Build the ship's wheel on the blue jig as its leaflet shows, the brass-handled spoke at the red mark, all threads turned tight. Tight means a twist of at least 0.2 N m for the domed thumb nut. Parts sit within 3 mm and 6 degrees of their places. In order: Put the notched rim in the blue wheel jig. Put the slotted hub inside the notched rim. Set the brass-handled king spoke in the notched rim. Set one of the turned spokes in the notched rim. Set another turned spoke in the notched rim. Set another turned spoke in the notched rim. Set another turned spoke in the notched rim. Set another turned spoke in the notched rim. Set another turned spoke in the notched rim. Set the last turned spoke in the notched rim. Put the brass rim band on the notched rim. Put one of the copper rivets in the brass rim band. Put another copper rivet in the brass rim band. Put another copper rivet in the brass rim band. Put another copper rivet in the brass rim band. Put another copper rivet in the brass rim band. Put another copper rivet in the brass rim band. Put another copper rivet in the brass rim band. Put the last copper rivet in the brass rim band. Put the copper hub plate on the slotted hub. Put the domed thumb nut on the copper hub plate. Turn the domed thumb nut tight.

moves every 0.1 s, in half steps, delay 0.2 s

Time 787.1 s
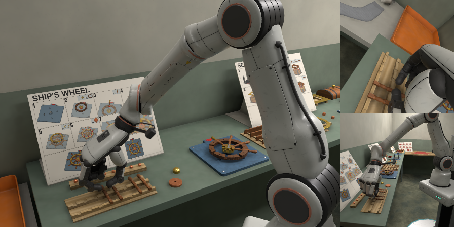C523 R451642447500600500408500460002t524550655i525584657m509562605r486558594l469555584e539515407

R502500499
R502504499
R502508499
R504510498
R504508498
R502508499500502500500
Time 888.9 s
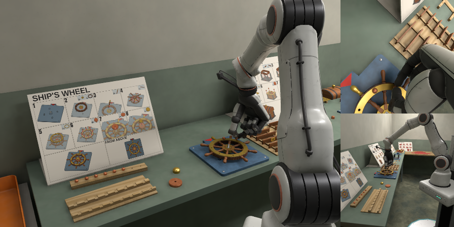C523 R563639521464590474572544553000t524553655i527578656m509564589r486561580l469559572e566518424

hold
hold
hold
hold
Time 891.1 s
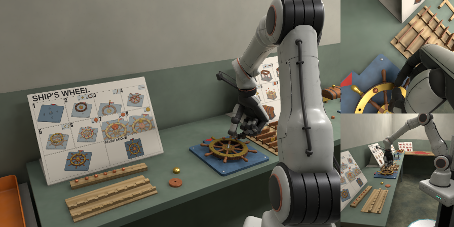C523 R563640521465590474572544554000t524553655i527577656m509564589r486561580l469559572e566518424

hold
hold
hold
hold
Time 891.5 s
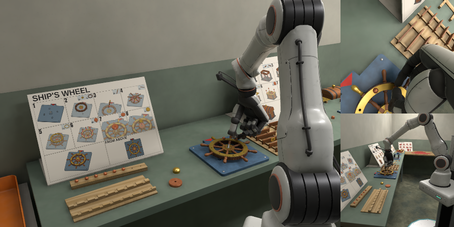C523 R563640521465590474572544554000t524553654i526578656m509564589r486561580l469559572e566518424

hold
R499496498
R499492498500502500500
hold
hold
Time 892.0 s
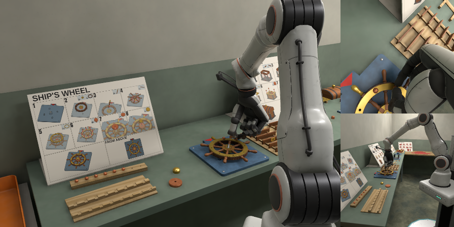C523 R563640521465590474572544554000t524553654i526578656m509564589r486561580l469559572e566518424

hold
R501498497
R504498498
R505498498
hold
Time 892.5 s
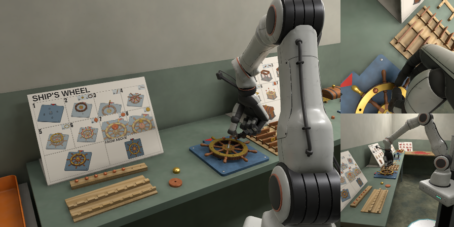C523 R563639521465590474573544553000t524553654i526578656m509564589r486561580l469559572e566518424

R501502497
R499504498
R499498498
hold
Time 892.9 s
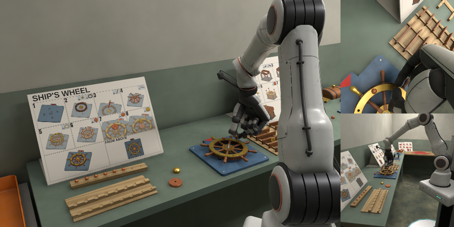C523 R564639521464590474573544553000t524553654i526578656m509564589r486561580l469559572e566518424

hold
hold
hold
hold
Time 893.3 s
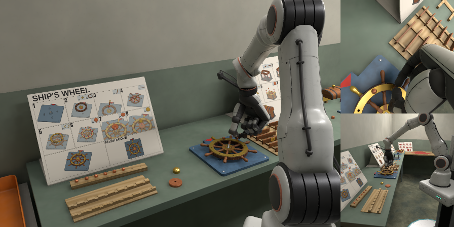C523 R564639521465590474573544553000t524553654i526578656m509564589r486561580l469559572e566518424

R499496498500498500500
R499492498
hold
hold
hold
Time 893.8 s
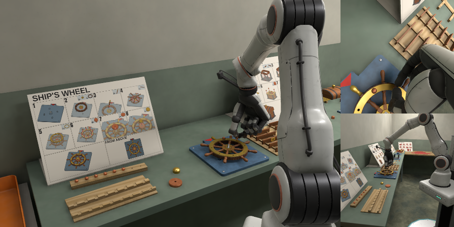C523 R564639521465590474572544554000t524553654i526578656m509564589r486561580l469559572e566518424

R498500496
R498502495
R496502495
R498502496
R499502498
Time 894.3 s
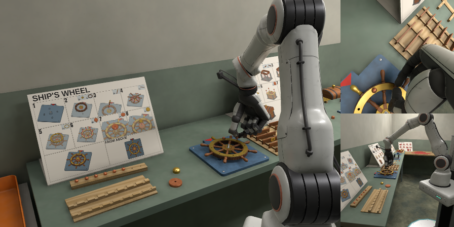C523 R563639520465590474572544554000t524553654i526578656m509564589r486561580l469559572e566518424

R499502498
R499498498
hold
hold
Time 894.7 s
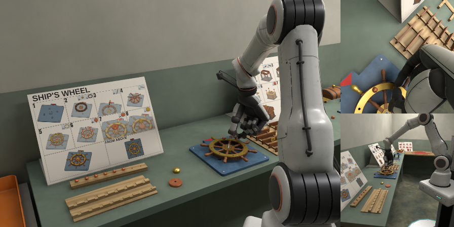C523 R563639520465590474572544554000t524553654i526578656m509564589r486561580l469559572e566518424

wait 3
R501496497501502502500
R501492497
hold
hold
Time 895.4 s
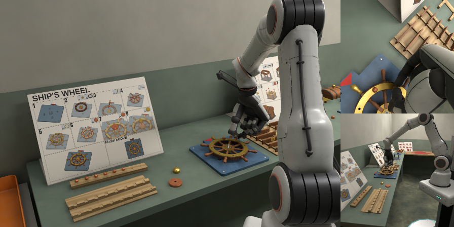C523 R563639520465590474572544553000t524553654i526578656m509564589r486561580l469559572e566518423

hold
R497500499
R498502501499500498500
R499504503
hold
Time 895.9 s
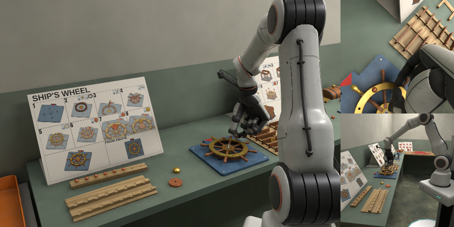C523 R563639520464590474572544553000t524553654i526578656m509564589r486561580l469559572e566518423

R500502500
R499502498
R499502498
R499502498
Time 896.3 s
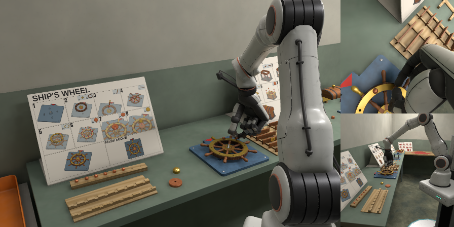C523 R563639521464590474573544553000t524553654i526578656m509564589r486561580l469559572e566518424

R499502498
R499504498
hold
hold
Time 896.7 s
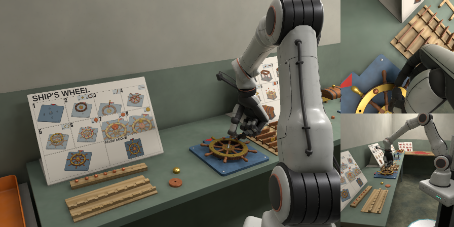C523 R563640521464590474573544553000t524553654i526578656m509564589r486561580l469559572e566518425

hold
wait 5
R501498497t500504498i500498499
Rt500501500i500499500
R499498498t500499500i500501500
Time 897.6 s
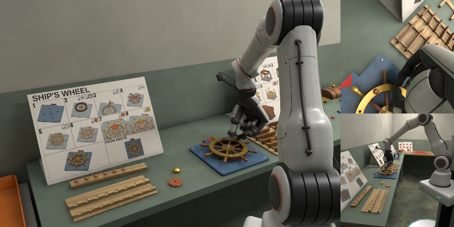C523 R563641521464590474573544553000t524553654i526578656m509564589r486561580l469559572e566518425

Rt500498500i500502500
Rt500497500i500503500
Rt500497500i499503500
Ri499504500m500499505r500499502l501498503
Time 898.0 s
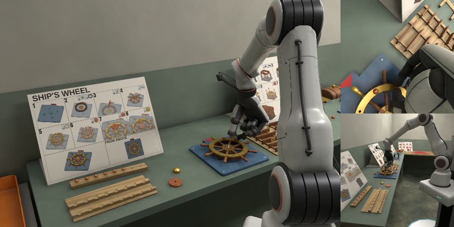C523 R563641521464590474573544553000t524552654i526579656m509564589r486561580l469559572e566518425

Rm500499507r500498506l501498505
Rm500499506r500498506
Rr500499503
Rm500499504r500500503l500499502
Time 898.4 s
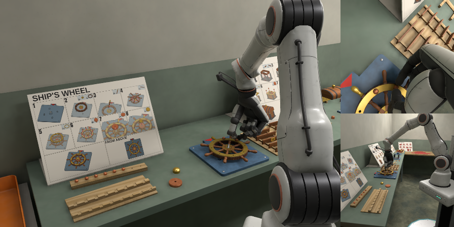C523 R563641521464590474573544553003t524549654i525583656m509563594r486559583l469558575e566518425

Rt500501500m500498505r500500503l500499502
Rm499500507r500501504l500500504
Rm500500503r500500503l500500504
Rm500500503r500500503
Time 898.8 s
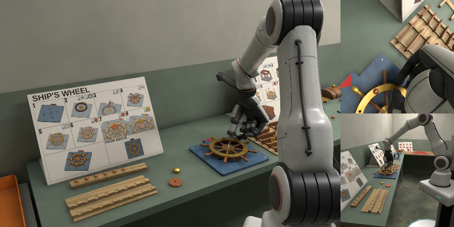C523 R563641521464590474573544553003t524549654i525584656m509561599r486558588l469556579e566518425

R499490498t500498500i500501500m500501503r500499502l501500502
R497472497r500499502l501500502
R480456489502496499500r500499502l501499501
R450450477503490497500l501499501
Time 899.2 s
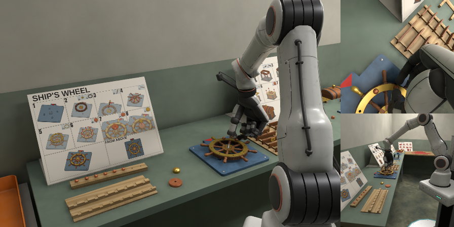C523 R563640521464590474573544553002t524549654i525584657m509561604r486558591l469556583e566518425

R417456463504486494500
R391464453506482493500
R380474449506480493500
R376480449506480493500
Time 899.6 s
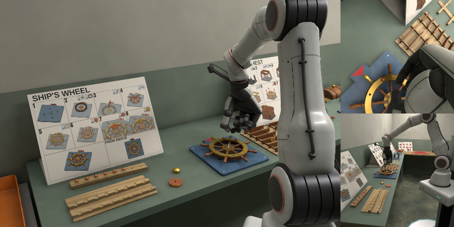C523 R553631517468591474570541558005t524548654i525586657m509562605r486557593l470555585e563514416

R377488448506480493500
R377494446506480495500
R377496446506480495500
R377500446507480497500
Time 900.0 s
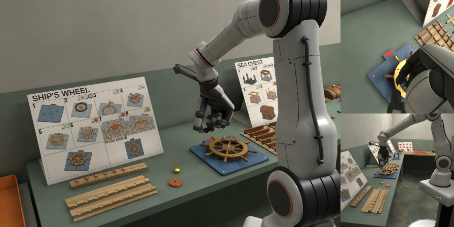C523 R527626505479595475563533570005t524548654i525586657m509562605r486557593l470555585e557511406

R377504446507480497500
R379510447507480497500
R379514447507480497500
R379520447506480499500
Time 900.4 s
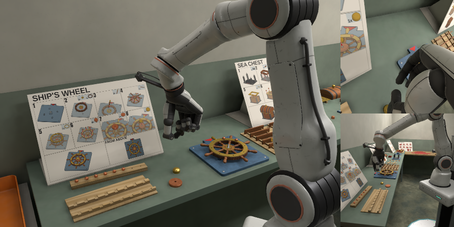C523 R500626494487597479553524581005t524548654i525586657m509562605r486557593l470555585e551511402

R383528450506480499500
R391538453508480499500
R412546461506484499500
R447546476503492501500
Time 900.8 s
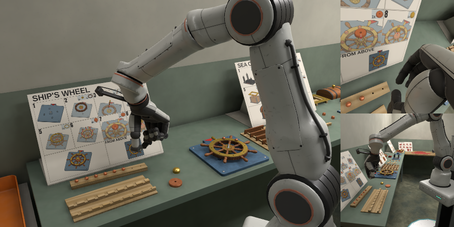C523 R477630484493598483542518589005t524548654i525586657m509562605r486557593l470555585e540514402

R475538489502496504500
R493518499
hold
hold
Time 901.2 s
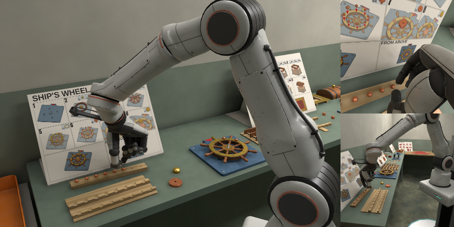C523 R460641476496599487533513593005t524548654i525586657m509562605r486557593l470555585e530518404

hold
R502498499
hold
R504498500
hold
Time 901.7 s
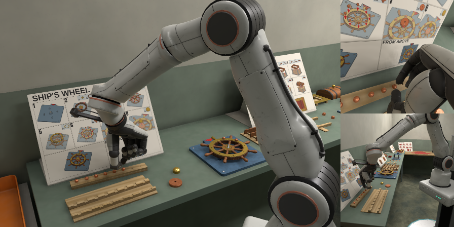C523 R459641476495599487533514593005t524548654i525586657m509562605r486557593l470555585e530518404

R504498500
hold
hold
hold
R503502501
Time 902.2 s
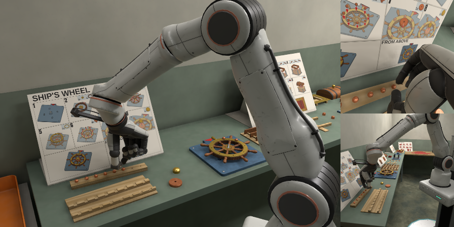C523 R460641477495599487533514593005t524548654i525586657m509562605r486557593l470555585e531518404

R503506503
R506508504
R506508504
R503508503
R502508499
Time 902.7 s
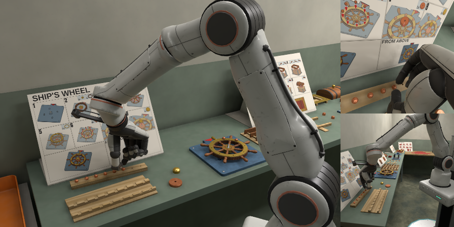C523 R460642477495599487533514593005t524548654i525586657m509562605r486557593l470555585e530518405

R502506499500500500500
R502506499
R502506499
R502506499
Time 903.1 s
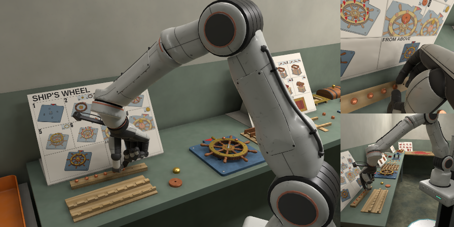C523 R461645478495599487533514593005t524548654i525586657m509562605r486557593l470555585e530519405

R502506499
R502506499
hold
R502498499
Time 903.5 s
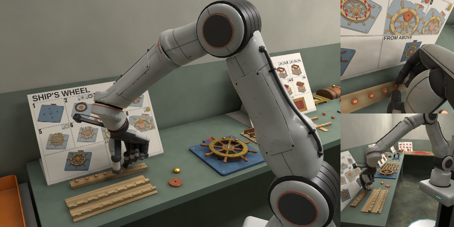C523 R461646478495599487533514593005t524548654i525586657m509562605r486557593l470555585e529519406

hold
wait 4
Rt500505500i500496500
R501498497
Ri500495500
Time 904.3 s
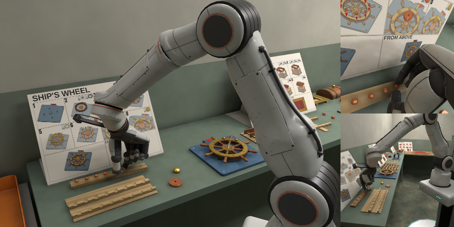C523 R461646478495599487533514593005t524548654i525585656m509562605r486557593l470555585e529519406

Rt500503500i500495500
Rt500503500i500495500
Rt500503500i500501500
Rt500499500i500499499
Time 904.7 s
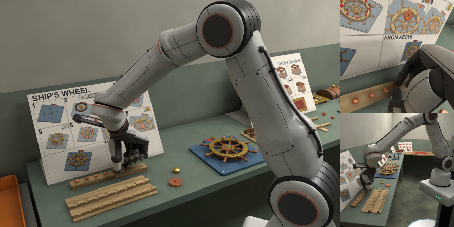C523 R461646478495599487533514593000t524553654i526581657m509562605r486557593l470555585e529519406

Rt501501499i501496498m500500499r500500499l500500499
Rt501503498i501493497m500499495r500500496l500500496
Rt501502498i501496498
Rt501504498i501496498m500500495r500500496l501501496
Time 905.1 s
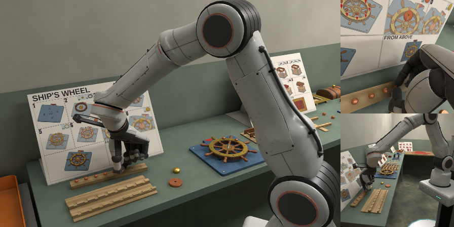C523 R461646478495599487533514593000t524553655i526580657m509562605r486557593l470555585e529519406

Rt501505498m500500495r499500496l501501496
Rt501506498i501496499r499500496
Rt501506497i501495498m500500496r500501496l500501497
Ri500495498m500500496r500501496l500501497
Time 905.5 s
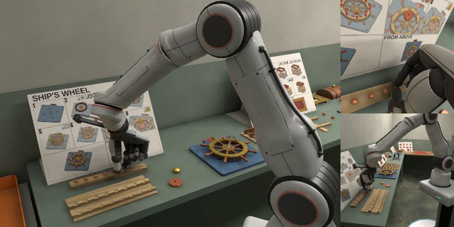C523 R461646478495599487533514593000t524553654i527578656m509562599r486557588l470556580e529519406

R503498501498500501500
R503498501492500501500m500501496r500501497l500501497
R503496503488500503500
R503494503487500506500m500501497r499502498l500501498
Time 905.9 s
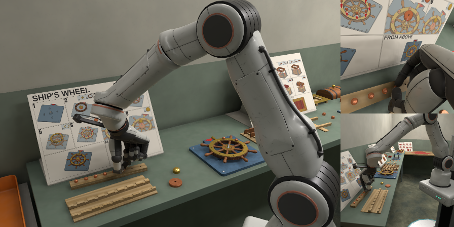C523 R461646478495599486533515593000t524553655i526578656m509562593r486558583l469558575e529519406

R504492505485500507500
R504492505484500507500
R504492505483500506500m500501499r500502499l500501499
R503486503485500505500
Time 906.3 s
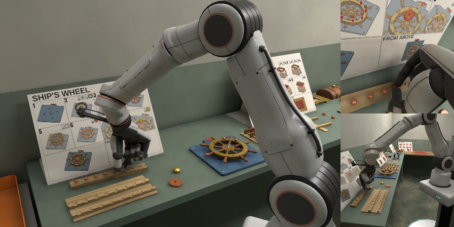C523 R461646478492597477532525591000t524553655i526578656m509563589r486560580l469559573e530519408

R511472504487502506500
R527450507493510503500
R556438516498520501500
R590442525498532501500
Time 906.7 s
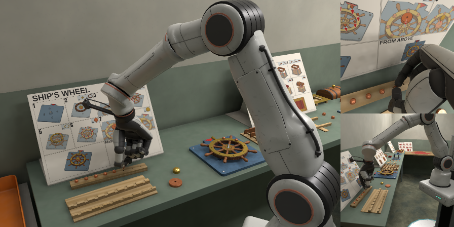C523 R461642478488593465532537587000t524553655i526578656m509564589r486561580l468560572e532519410

R620452531496540502500
R632464534498546501500
R635476535497548499500
R634484534497546499500
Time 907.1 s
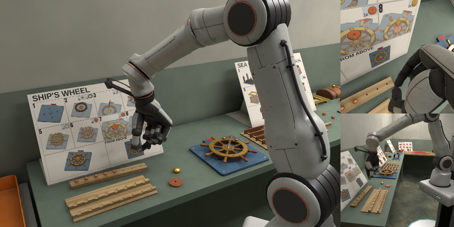C523 R479630484478592468550539577000t524553655i526578656m509564589r486561580l468560572e544514406

R637488535497548499500
R635494535497548499500
R637498536499548498500
R634502534499548498500
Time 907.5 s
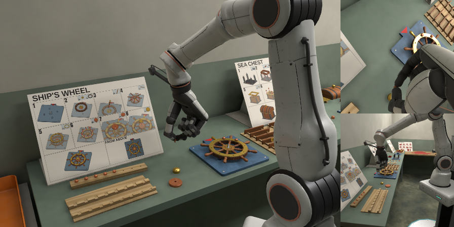C523 R508625492466591476573542554000t524553655i526578656m509564588r486561580l468560572e554510403

R634508534499548498500
R634514534499548498500
R634520534499548498500
R625530533499546498500
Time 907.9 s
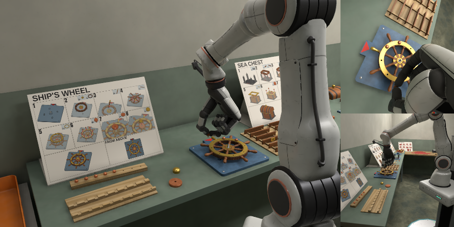C523 R537626501458590489587543523000t524553655i526578656m509564588r486561580l468560572e560510404

R605538529499540498500
R574544519501528497500
R541538508503516497500
R516520501
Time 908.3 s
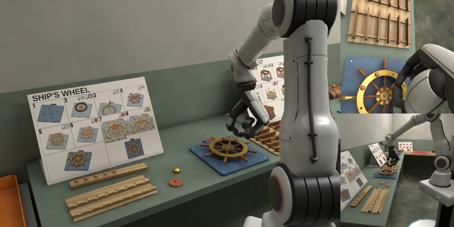C523 R561630508455589501589545496000t524553655i526578656m509564588r486561580l468560572e565512412

R503504501501502497500
hold
R499500498
hold
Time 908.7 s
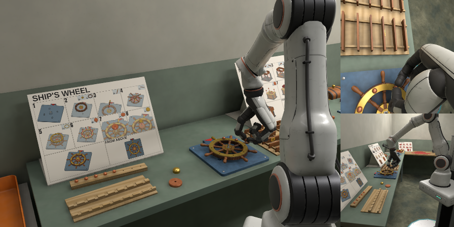C523 R569637511456590506589544487000t524553655i526578656m509564588r486561580l468560572e567514415

hold
R498500496
R497500497
hold
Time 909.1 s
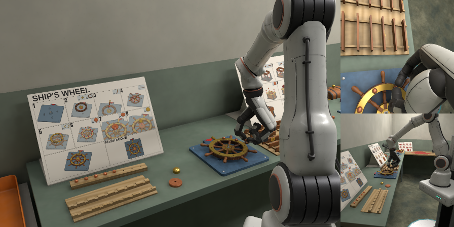C523 R569637511457590507589544487000t524553655i526578656m509564588r486561580l468560572e566514415

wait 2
R501500497
R502504499
R502508499
R499508498
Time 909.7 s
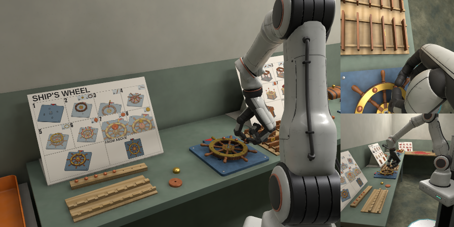C523 R568637511457590507589544487000t524553655i526578656m509564588r486561580l468560572e566514415

R499508498
R499506498
R501504497
R499502498
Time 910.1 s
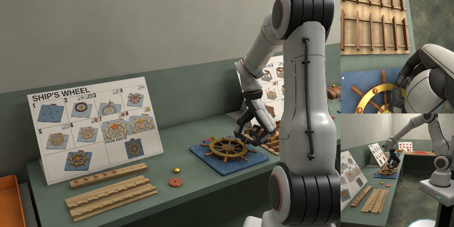C523 R569639511457590507589544487000t524553655i526578656m509564588r486561580l468560572e566514416

R499498498t501507496i501496499
hold
hold
hold
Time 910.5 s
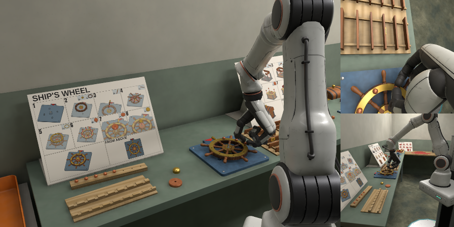C523 R569640511457590506589544487000t524553655i526578656m509564588r486561580l468560572e566514417

hold
hold
R499496498
R499492498
hold
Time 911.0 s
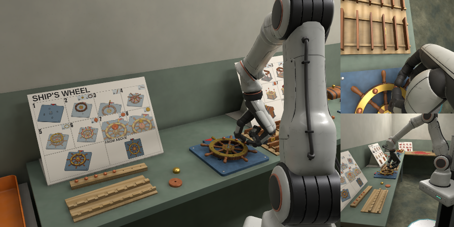C523 R569640511457590507589544487000t524553655i527578657m509564588r486561580l468560572e566514417

hold
hold
R499500498
R498502496
R498504496
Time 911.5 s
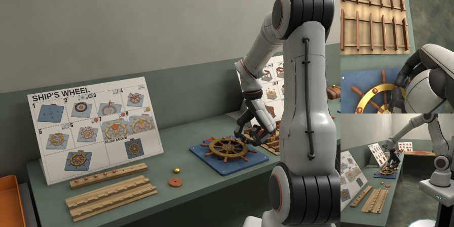C523 R569639511457590507589544487000t524553655i527578657m509564588r486561580l468560572e566514416

R499504498
hold
R499502498
R499502498
